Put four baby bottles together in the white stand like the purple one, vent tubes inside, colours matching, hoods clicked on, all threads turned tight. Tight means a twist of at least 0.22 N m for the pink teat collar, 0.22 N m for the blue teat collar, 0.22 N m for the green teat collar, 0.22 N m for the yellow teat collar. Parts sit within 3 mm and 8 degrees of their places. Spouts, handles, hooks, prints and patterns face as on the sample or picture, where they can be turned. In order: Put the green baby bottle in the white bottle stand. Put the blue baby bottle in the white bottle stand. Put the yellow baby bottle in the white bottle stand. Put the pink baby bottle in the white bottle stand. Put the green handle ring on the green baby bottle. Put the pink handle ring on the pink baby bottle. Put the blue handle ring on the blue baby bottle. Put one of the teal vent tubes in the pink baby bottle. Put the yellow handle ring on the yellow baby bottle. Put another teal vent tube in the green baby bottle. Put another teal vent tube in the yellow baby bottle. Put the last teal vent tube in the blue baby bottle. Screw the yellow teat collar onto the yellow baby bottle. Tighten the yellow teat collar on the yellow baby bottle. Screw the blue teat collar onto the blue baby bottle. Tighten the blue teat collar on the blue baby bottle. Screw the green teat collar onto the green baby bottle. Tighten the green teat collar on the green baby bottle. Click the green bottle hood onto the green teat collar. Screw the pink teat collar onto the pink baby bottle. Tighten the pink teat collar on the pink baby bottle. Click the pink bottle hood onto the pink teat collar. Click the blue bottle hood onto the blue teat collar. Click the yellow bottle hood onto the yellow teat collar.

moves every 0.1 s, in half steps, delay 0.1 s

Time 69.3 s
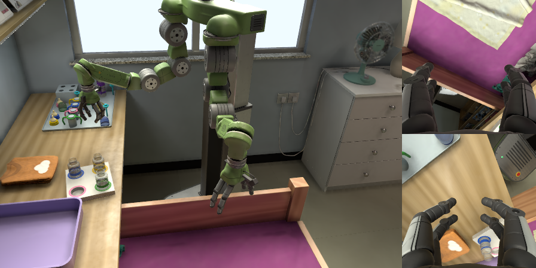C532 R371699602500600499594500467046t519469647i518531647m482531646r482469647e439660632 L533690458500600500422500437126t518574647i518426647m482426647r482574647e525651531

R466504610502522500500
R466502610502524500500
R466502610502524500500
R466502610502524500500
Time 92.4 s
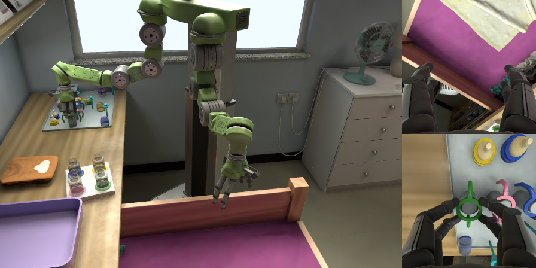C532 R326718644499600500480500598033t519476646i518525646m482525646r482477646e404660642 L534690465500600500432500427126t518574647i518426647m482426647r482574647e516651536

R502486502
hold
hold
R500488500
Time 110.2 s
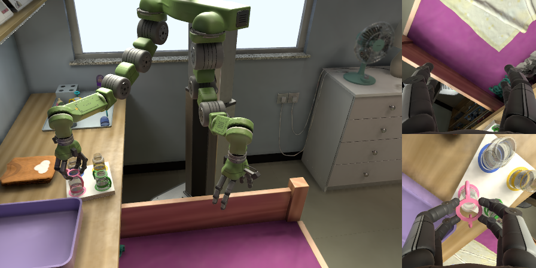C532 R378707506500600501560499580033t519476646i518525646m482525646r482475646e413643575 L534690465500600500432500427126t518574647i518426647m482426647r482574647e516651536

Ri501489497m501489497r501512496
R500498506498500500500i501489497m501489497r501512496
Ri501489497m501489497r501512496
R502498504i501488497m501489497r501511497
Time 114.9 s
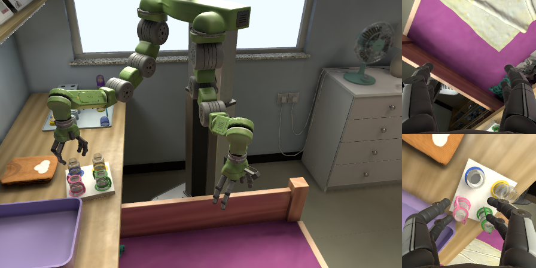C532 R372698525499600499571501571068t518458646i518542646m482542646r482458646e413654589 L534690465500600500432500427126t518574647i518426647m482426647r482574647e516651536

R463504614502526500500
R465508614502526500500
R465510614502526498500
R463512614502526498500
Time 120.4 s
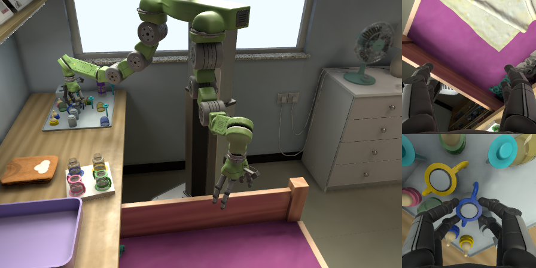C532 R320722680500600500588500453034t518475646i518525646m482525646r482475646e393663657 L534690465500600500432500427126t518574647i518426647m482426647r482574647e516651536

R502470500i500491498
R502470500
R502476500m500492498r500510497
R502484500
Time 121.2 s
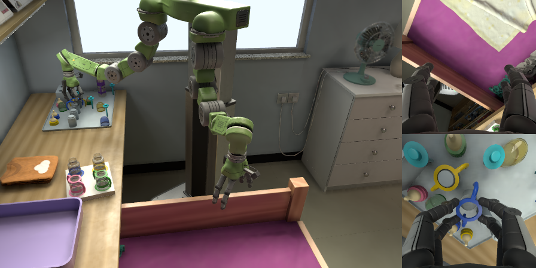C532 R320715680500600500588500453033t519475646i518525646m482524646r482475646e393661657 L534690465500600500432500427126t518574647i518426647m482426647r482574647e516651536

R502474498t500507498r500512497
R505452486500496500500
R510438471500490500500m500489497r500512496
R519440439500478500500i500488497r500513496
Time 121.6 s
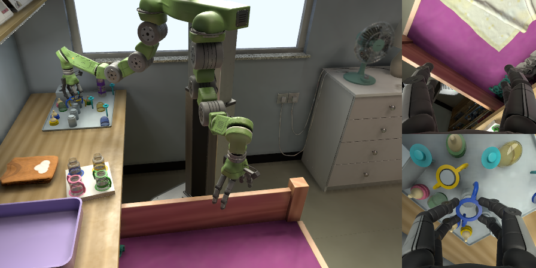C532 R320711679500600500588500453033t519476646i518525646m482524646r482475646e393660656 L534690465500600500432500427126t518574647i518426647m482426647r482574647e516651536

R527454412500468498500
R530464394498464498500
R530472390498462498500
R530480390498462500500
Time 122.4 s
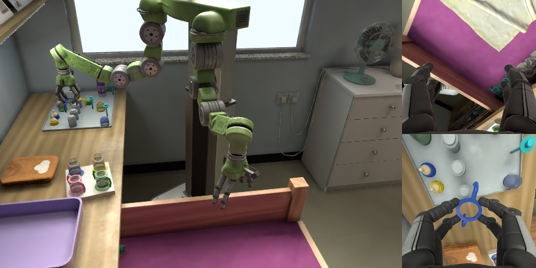C532 R331695638499600501600501500033t519476646i518525646m482524646r482475646e404659640 L534690465500600500432500427126t518574647i518426647m482426647r482574647e516651536

R532486392498462498500
R532484392498462500500
R534484392498462500500
R536484394498462500500
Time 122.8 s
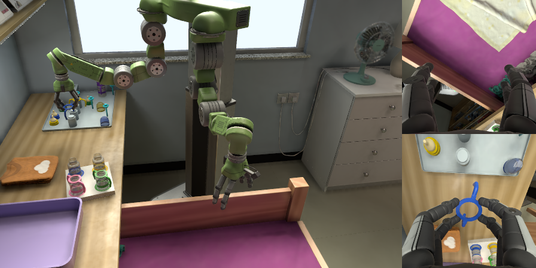C532 R338692615500600500596500529033t519476646i518525646m482524646r482475646e408657632 L534690465500600500432500427126t518574647i518426647m482426647r482574647e516651536

R536484394498462500500
R536486394500462500500
R536484394500462500500
R538484397498462498500
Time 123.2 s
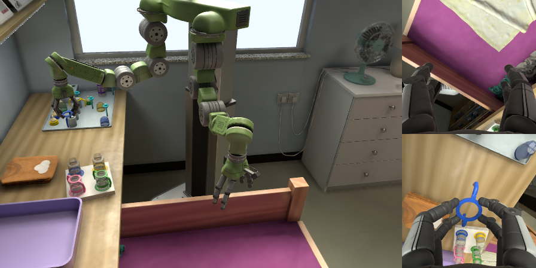C532 R345689595499600500586500551033t519476646i518525646m482524646r482475646e411654623 L534690465500600500432500427126t518574647i518426647m482426647r482574647e516651536

R538484397498462498500
R540484397498462500500
R540484397498462500500
R540484395498462500500
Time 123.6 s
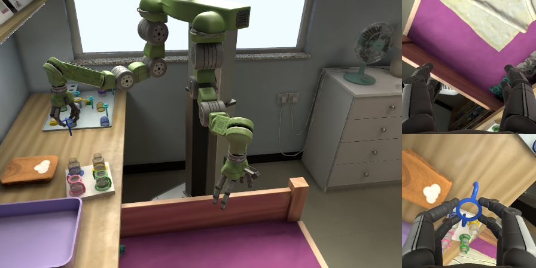C532 R354686569500600501565499576033t519476646i518525646m482524646r482475646e411650613 L534690465500600500432500427126t518574647i518426647m482426647r482574647e516651536

R540486397498462500500
R540496397498462500500
R536512402498464500500
R528548426498472500500
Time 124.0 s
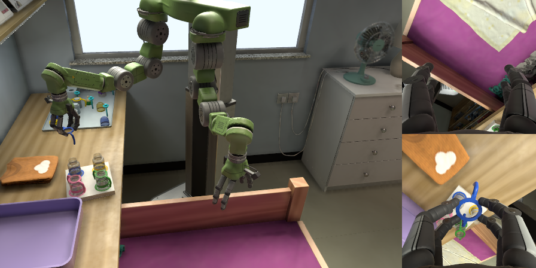C532 R363684546500600501541499591033t519476646i518525646m482524646r482475646e411646601 L534690465500600500432500427126t518574647i518426647m482426647r482574647e516651536

R518582453498482500500
R508592479496492502500
R502582494496498502500
R502560502
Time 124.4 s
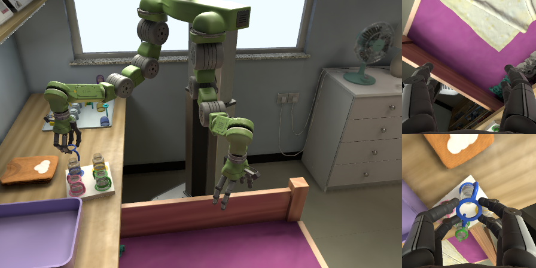C532 R367698534500600501527499596033t519476646i518525646m482524646r482475646e412652594 L534690465500600500432500427126t518574647i518426647m482426647r482574647e516651536

R500538504
R500518504
hold
hold
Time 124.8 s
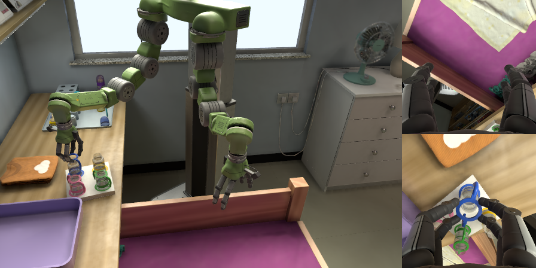C532 R368707533500600500527500596033t519476646i518525646m482524646r482475646e413656595 L534690465500600500432500427126t518574647i518426647m482426647r482574647e516651536

hold
hold
R500498504
R498498506i501488497m501489497r501512497
hold
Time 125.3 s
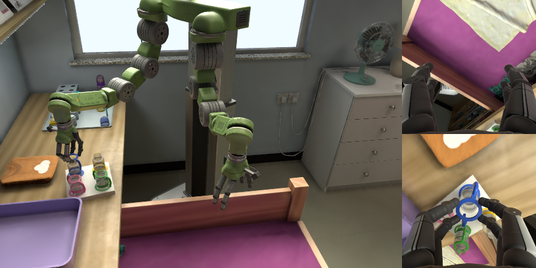C532 R367707534500600500527500596033t519476646i518525646m482524646r482475646e413657595 L534690465500600500432500427126t518574647i518426647m482426647r482574647e516651536

hold
hold
R502506504
R502512502
R502514502
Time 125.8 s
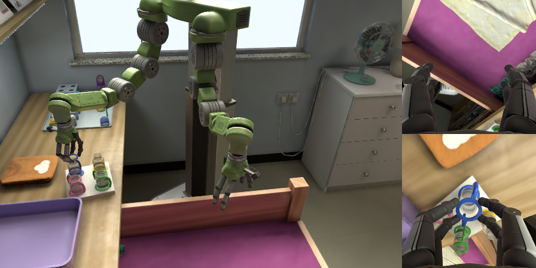C532 R367708534500600500527500596033t519476646i518525646m482524646r482475646e413657596 L534690465500600500432500427126t518574647i518426647m482426647r482574647e516651536

R500510502
R500508502
R500506502
hold
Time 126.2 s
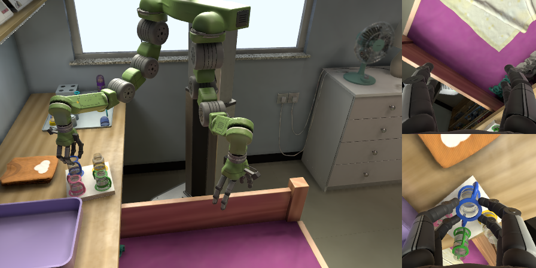C532 R367711534500600500527500596033t519476646i518525646m482524646r482475646e413658596 L534690465500600500432500427126t518574647i518426647m482426647r482574647e516651536

R502500504
hold
hold
R500508502
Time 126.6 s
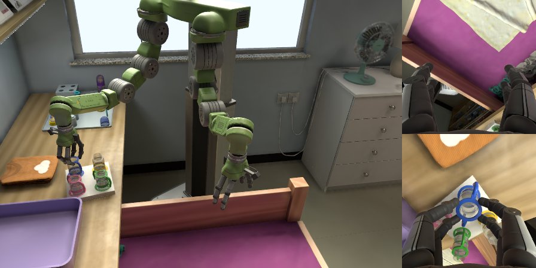C532 R367711534500600500527500596033t519476646i518525646m482524646r482475646e413658596 L534690465500600500432500427126t518574647i518426647m482426647r482574647e516651536

R500516502
R500516502
R500510502
R500504502
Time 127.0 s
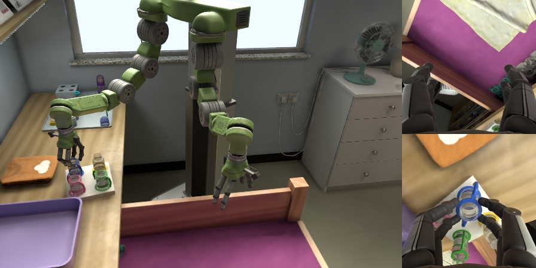C532 R367714534500600500527500596033t519476646i518525646m482524646r482475646e413659596 L534690465500600500432500427126t518574647i518426647m482426647r482574647e516651536

Rt499507498i501488497m501489497r501512497
Ri501488497m501489497r501512497
Ri501488497m501489497r501512497
Rt500506499i501491498m501491498r501509498
R500500504t500502499i500497499m500497499r500503499
R500502504t500499500i500501500m500501500r500499500
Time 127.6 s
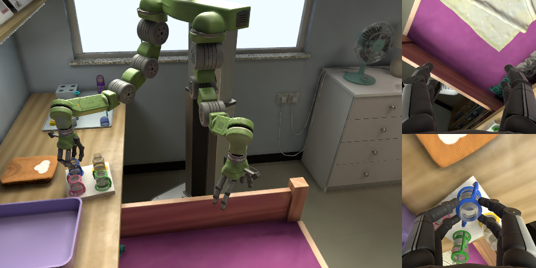C532 R367715534500600500527500596033t518475646i518525646m482524646r482475646e413659596 L534690465500600500432500427126t518574647i518426647m482426647r482574647e516651536

Rt500499500i500501500r500499500
R502496502t500498500i500502500m500502500r500498500
R502486502t500498500i500502500m500502500r500498500
R500472504t500495500i500506500m500505500r500495500
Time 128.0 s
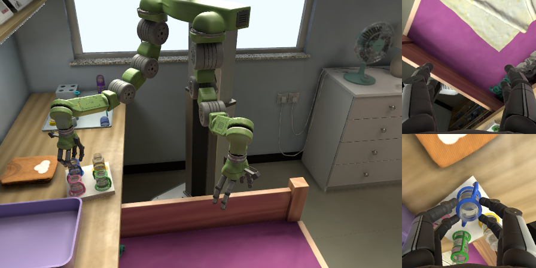C532 R367715534500600500527500596038t518473646i518527647m482526646r482473647e413659596 L534690465500600500432500427126t518574647i518426647m482426647r482574647e516651536

R500448506i500505500m500505500
R499430516
R489432545502500500500
R480448577t500499500
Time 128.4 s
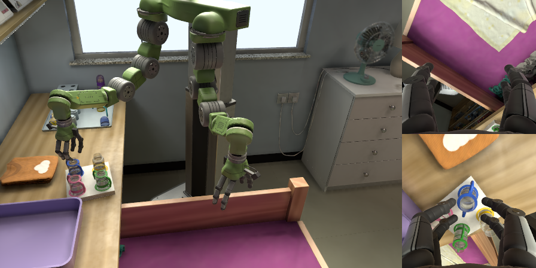C532 R367703536499600500527501596047t518469646i518532647m482531646r482469647e413656596 L534690465500600500432500427126t518574647i518426647m482426647r482574647e516651536

R474472600502500500500
R469492612504500500500
R469504616
R469508614504502502500
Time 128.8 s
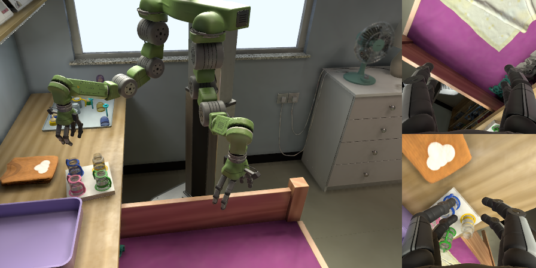C532 R362698554499600501527500596048t518468646i518532647m482532646r482468647e414657607 L534690465500600500432500427126t518574647i518426647m482426647r482574647e516651536

R469510614506502502500
R469508614
R469508614504500500500
R469508614504502502500
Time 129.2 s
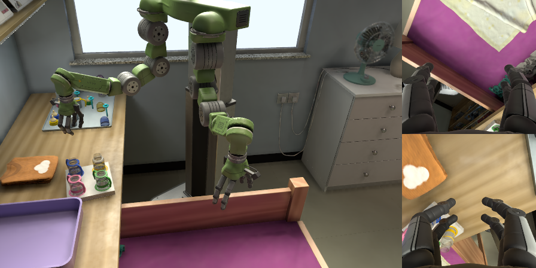C532 R354700580498600503528498596048t518468646i518532647m482532646r482468647e416659619 L534690465500600500432500427126t518574647i518426647m482426647r482574647e516651536

R471510614504502502500
R471508614504502502500
R471508614506500502500
R472508610
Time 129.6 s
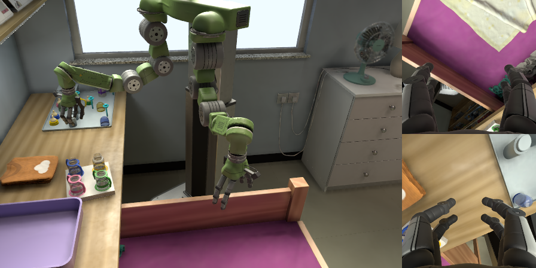C532 R347702604496600505529497596048t518468646i518532647m482532646r482468647e418661628 L534690465500600500432500427126t518574647i518426647m482426647r482574647e516651536

R472508610504500502500
R471508612504502502500
R471506612504502502500
R469506612504502502500
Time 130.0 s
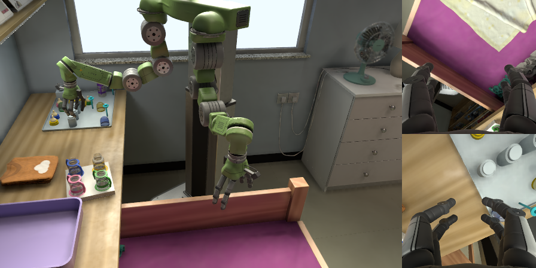C532 R341703628495600507530495595048t518468646i518532647m482532646r482468647e418661635 L534690465500600500432500427126t518574647i518426647m482426647r482574647e516651536

R472508610504502502500
R472506610504500502500
R472506610504500502500
R470506610504502502500
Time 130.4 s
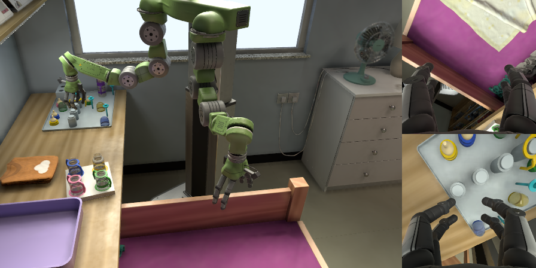C532 R335705648494599508530494595048t518468646i518532647m482532646r482468647e414661641 L534690465500600500432500427126t518574647i518426647m482426647r482574647e516651536

R472508610504502502500
R472506610504500504500
R472506610504500504500
R472506610504502502500
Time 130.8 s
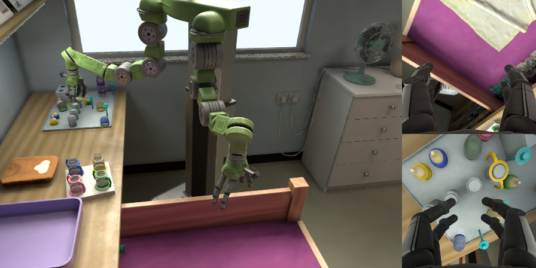C532 R327707675492599511531492595048t518468646i518532647m482532646r482468647e407659649 L534690465500600500432500427126t518574647i518426647m482426647r482574647e516651536

R472504610504502502500
R470506608504500504500
R475510596504500504500
R480514581
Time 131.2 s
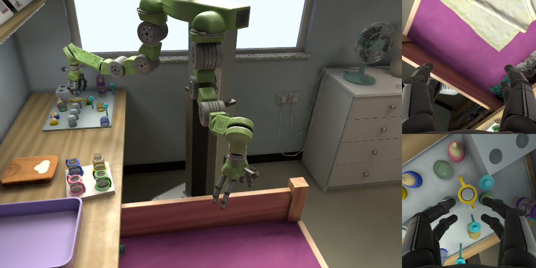C532 R322708695492599512532491594048t518468646i518532647m482532646r482468647e398655660 L534690465500600500432500427126t518574647i518426647m482426647r482574647e516651536

R486514553504502502500
R492512529
R497508510502500502500
hold
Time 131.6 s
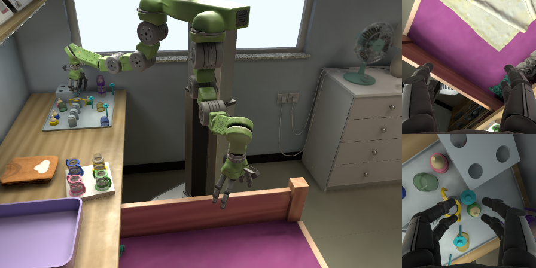C532 R318712708491599514533490594048t518468646i518532647m482532646r482468647e393652666 L534689465500600500432500427126t518574647i518426647m482426647r482574647e516651536

hold
hold
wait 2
R502498498
R502498496
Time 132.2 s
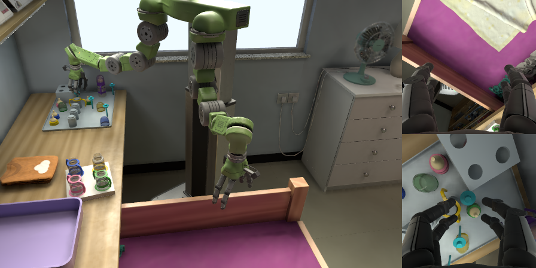C532 R318712708491599514532490594048t518468646i518532647m482532646r482468647e393652666 L534690465500600500432500427126t518574647i518426647m482426647r482574647e516651536

hold
hold
hold
R502512502500500502500t500505500i500494500m500495500r500506500
